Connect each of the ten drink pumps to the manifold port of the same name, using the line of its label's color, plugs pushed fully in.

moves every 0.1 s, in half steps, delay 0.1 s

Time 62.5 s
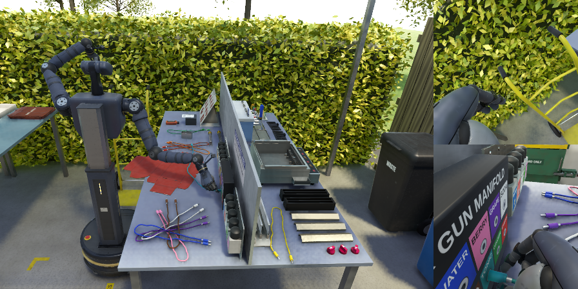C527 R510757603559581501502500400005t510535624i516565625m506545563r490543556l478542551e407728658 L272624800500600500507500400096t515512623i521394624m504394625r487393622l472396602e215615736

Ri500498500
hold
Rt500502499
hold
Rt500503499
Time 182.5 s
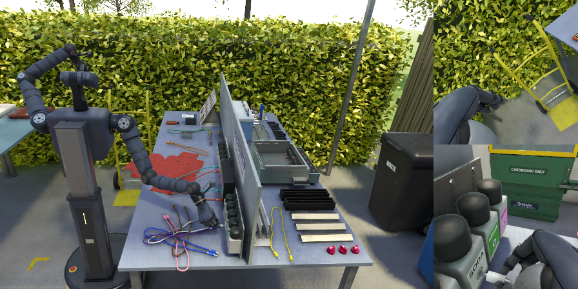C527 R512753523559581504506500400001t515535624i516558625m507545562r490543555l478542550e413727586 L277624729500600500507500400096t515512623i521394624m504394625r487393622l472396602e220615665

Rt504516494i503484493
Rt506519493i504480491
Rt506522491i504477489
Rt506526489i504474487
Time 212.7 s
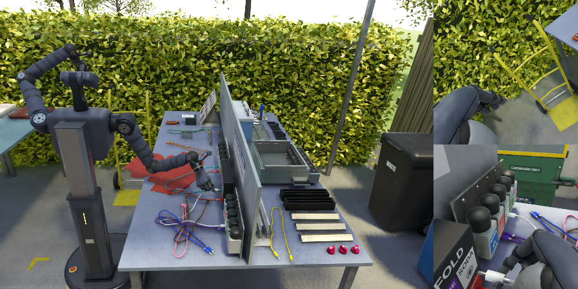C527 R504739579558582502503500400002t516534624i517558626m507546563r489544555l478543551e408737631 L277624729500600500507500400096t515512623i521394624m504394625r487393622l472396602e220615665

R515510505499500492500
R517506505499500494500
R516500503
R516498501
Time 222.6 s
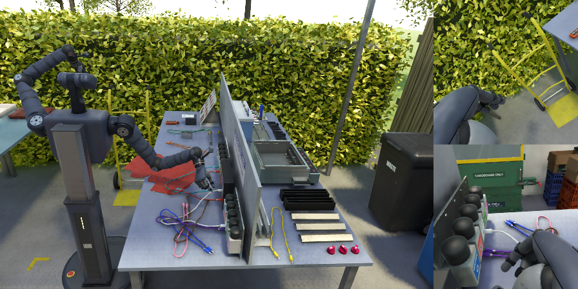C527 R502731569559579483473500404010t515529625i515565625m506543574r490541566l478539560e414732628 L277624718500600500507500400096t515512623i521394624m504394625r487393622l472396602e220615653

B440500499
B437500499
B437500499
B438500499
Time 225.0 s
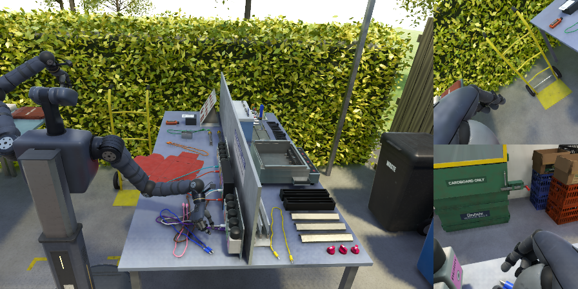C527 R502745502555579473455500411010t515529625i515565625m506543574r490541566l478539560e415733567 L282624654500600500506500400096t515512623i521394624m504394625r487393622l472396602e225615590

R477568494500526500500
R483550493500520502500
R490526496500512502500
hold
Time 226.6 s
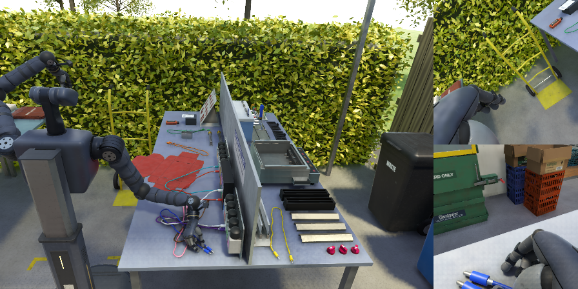C527 R491768498550579464441500419010t515529625i515565625m506543574r490541566l478539560e406737566 L282624654500600500506500400096t515512623i521394624m504394625r487393622l472396602e225615590

R487500483
R494500489
R499502496
hold
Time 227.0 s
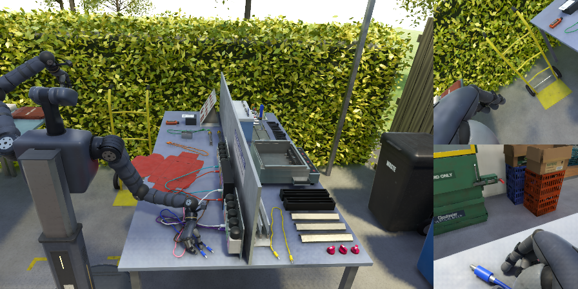C527 R488768495550579464441500419010t516529625i515565625m506543574r490541566l478539560e405738565 L282624654500600500506500400096t515512623i521394624m504394625r487393622l472396602e225615590

hold
R502502502500508500500
R506502503502516498500t498500499
R510502504502522498500
R512502502502526498500i500499500
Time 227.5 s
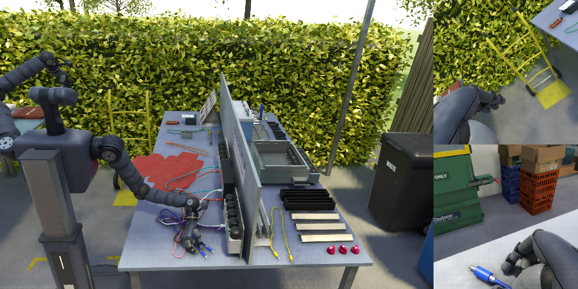C527 R489768495548579462437501423010t515529624i515565625m506543574r490541566l478539560e408737565 L282624654500600500506500400096t515512623i521394624m504394625r487393622l472396602e225615590

R514502498502522498500t500499500
R513504494502516498500t501502500i501497500
R514504488t501506499i501493498m500500497r500500498l500501498
R515504484t501510498i501491498r500500497l501500497
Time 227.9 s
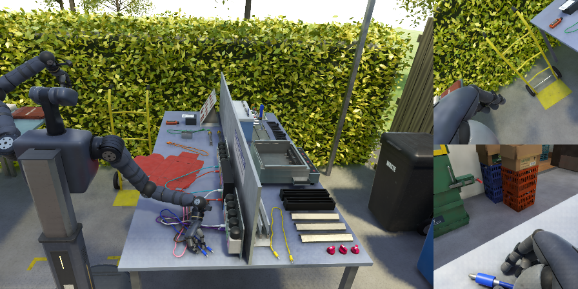C527 R491768495543579455426503433010t514529624i515565625m506543574r490541566l478539560e416733565 L282624654500600500506500400096t515512623i521394624m504394625r487393622l472396602e225615590

Rt501506499i500495499m500500497l501501497
R503502494t500494502i499506502m500500502r500500501l500500501
Rt499492502i498508502
Rt499491502i498509502
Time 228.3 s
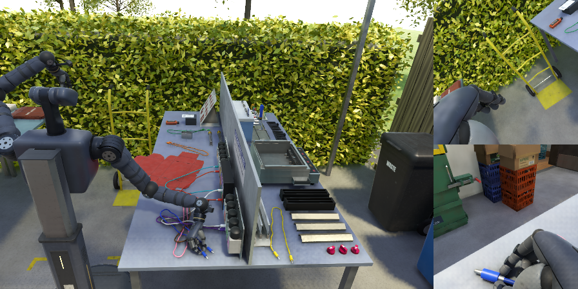C527 R493768493542579455425503434001t516534623i516559624m507543572r490541564l479540557e418733564 L282624654500600500506500400096t515512623i521394624m504394625r487393622l472396602e225615590

Rt499494501i499508501l500500501
Ri499508501
Ri499508501
hold
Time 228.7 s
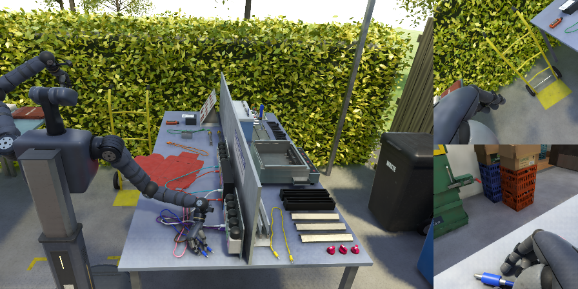C527 R493768493542578455425503434012t515527625i516564625m507543574r490541566l478539559e418733564 L282624654500600500506500400096t515512623i521394624m504394625r487393622l472396602e225615590

R505504497t499499500
R509504493t499500499
R509504493t499501499
Rt500502500
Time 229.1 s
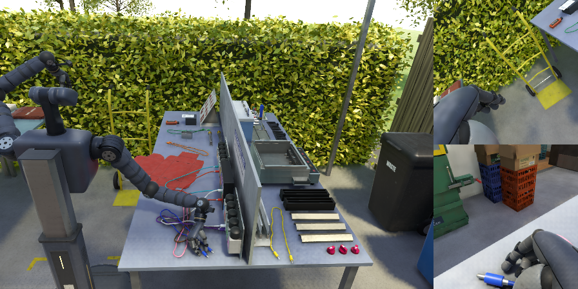C527 R494768492542578455424503435014t515526625i515567625m507543574r490541566l478539559e419732563 L282624654500600500506500400096t515512623i521394624m504394625r487393622l472396602e225615590

Rt501502500i499502501
R500506500500500500500i499501501
hold
Rt500502500i499497500
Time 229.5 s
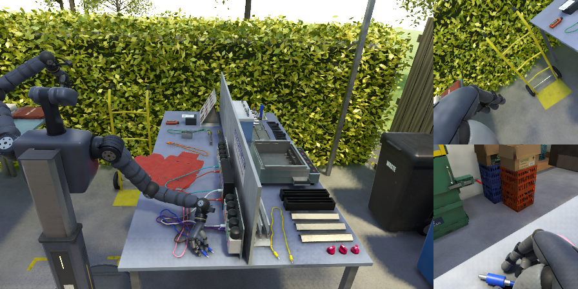C527 R494768492542578454424503435012t515528624i515568626m507543574r490541566l478539559e420732563 L282624654500600500506500400096t515512623i521394624m504394625r487393622l472396602e225615590

Rt500505500i501492500
R502510500i501492499
R502510500t500505500i501491499
Rt500504500i501492499
Rt499500500i500494500
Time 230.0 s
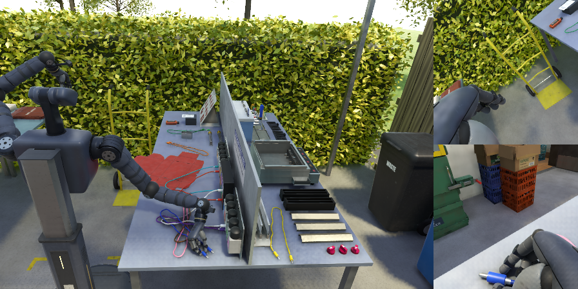C527 R494768492542578454424503435004t515533625i516561626m507543574r490541566l478539559e420732563 L282624654500600500506500400096t515512623i521394624m504394625r487393622l472396602e225615590

Rt500510497i501490496m500500499
R502506500t502523491i504478490m500500497r500500497l501500498
R503490505500498500500t504535483i506469482
R504466511498494498500m500500497l501501497
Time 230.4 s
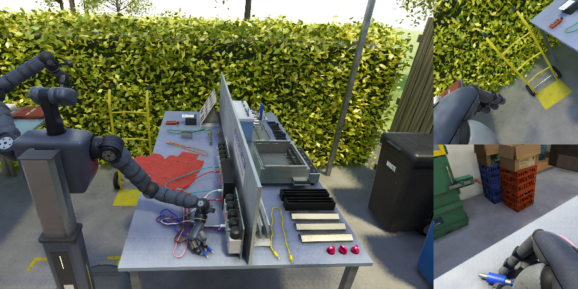C527 R494768492542578454424503435002t515533625i516557626m507543574r490541566l478539559e420732563 L282624654500600500506500400096t515512623i521394624m504394625r487393622l472396602e225615590

R506442521493488495500t503529487i505473487m500500497r500500497
R508434534487484492500t502521492i503481492m500500497l501500498
R510436546487478492500t502516495i502485494m500500497r500500497l500500498
R510444557489472492500m500500497r500500497l500500498
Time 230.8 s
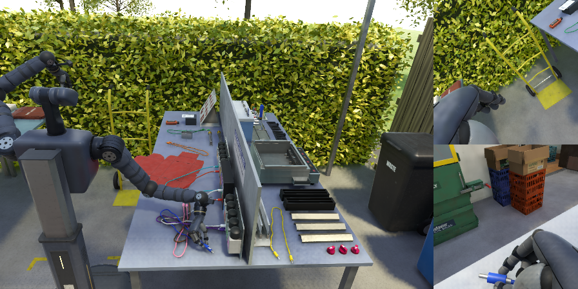C527 R496757497549574454430502429001t514535624i516557625m507544569r490541561l479540556e416733567 L282624654500600500506500400096t515512623i521394624m504394625r487393622l472396602e225615590

R512456561493470493500t503517494i503483493m500500497l500500498
R511468563497468495500t504522492i504480492m500500497r500501497l500501498
R511474565497466495500t504525490i504477490m500500497l500501498
R511476567497466495500t505528488i504473487
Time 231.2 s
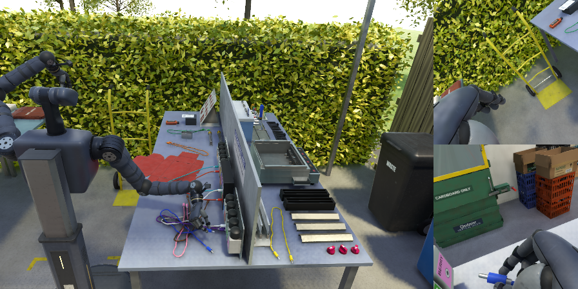C527 R499747511562569463448501415001t514535624i518557626m507544566r491541558l479540553e407735572 L282624654500600500506500400096t515512623i521394624m504394625r487393622l472396602e225615590

R513478567498466498500t507530486i500470484m500501498r499501499l500501498e463508504
R512482569500466500500t510533484i504468482r499501499
R512486573500466500500i506468482
R511490577500466502500r500501499
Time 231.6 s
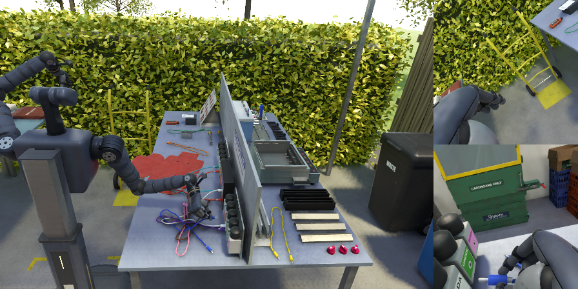C527 R502742527571568480472500404000t511536624i516557625m507545563r490542557l478542551e399736574 L282624654500600500506500400096t515512623i521394624m504394625r487393622l472396602e225615590

R509494577499468504500
R509498577501470504500
R507504574501472506500e487502506
R504514570500474510500t511533483e489502502
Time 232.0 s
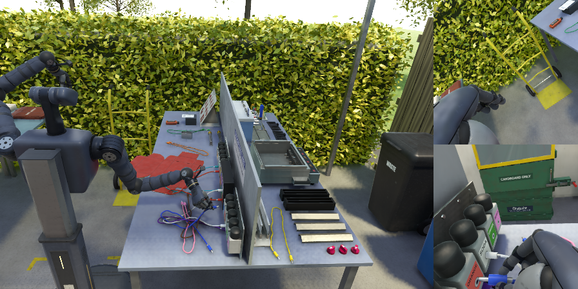C527 R503741542572569495494500400000t512536624i516557625m507545563r490543556l478542551e394736576 L282624654500600500506500400096t515512623i521394624m504394625r487393622l472396602e225615590

R497536542502488514500
R490558510501504516500
R503554496500508512500
R523532496501506508500t511531485i506470484
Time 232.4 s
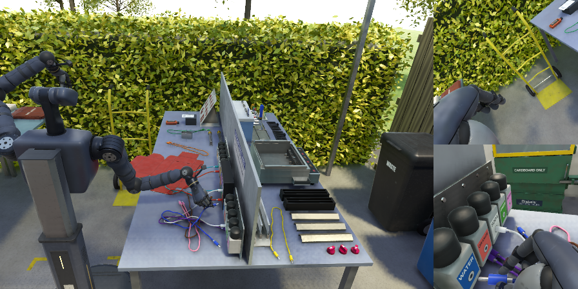C527 R503749554564576504506500400000t512536624i516557625m507545563r490543556l478542551e393736578 L282624654500600500506500400096t515512623i521394624m504394625r487393622l472396602e225615590

R523514496t511528487i505473486
Rt510525489i504476488
Rt508518493i502483493m500501499r500501499
Rt506515495i502485494
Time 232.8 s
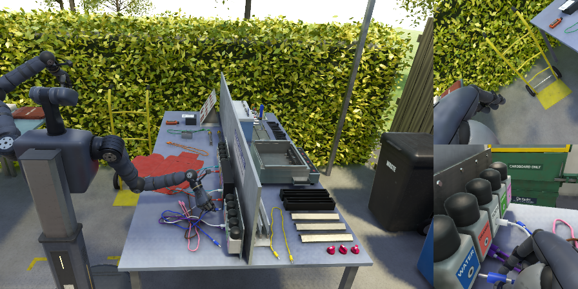C527 R506753554562579502503501400001t516535624i517558626m507545563r490543556l478542551e397735578 L283624654500600500506500400096t515512623i521394624m504394625r487393622l472396602e225615590

hold
R502500500
Rt504520493i504480492r500500501
R512502502497502504500t504524490i504476489m500499501
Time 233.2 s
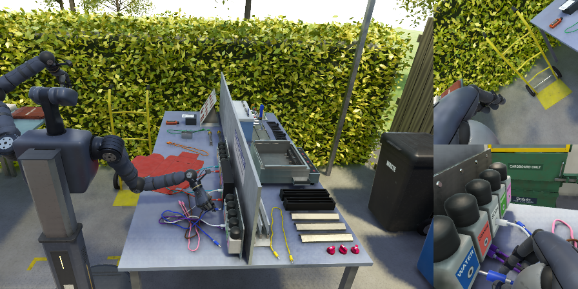C527 R506753554562579503503501400002t517535624i516558626m507546562r490543555l478542550e397735578 L282624654500600500506500400096t515512623i521394624m504394625r487393622l472396602e225615590

R521502506497502508500t504517494i502481493m500499500r499500500
R523500506499502508500t504514495i499482493
R522500504
R520500501
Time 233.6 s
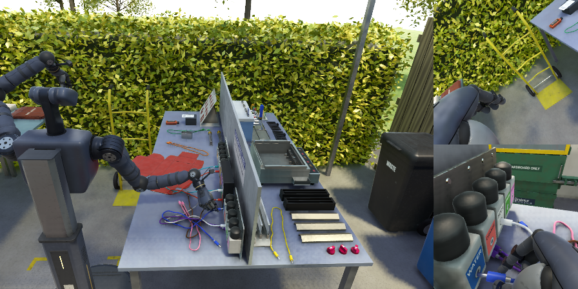C527 R509754554559581501502499400001t517536624i519559626m507545562r490543556l478542550e402734579 L282624654500600500506500400096t515512623i521394624m504394625r487393622l472396602e225615590

R524498504t508518493i502479491
R524500504500498498500t510521492i504476489
R521502506t506524490i506473487
Rt507526489i506469485
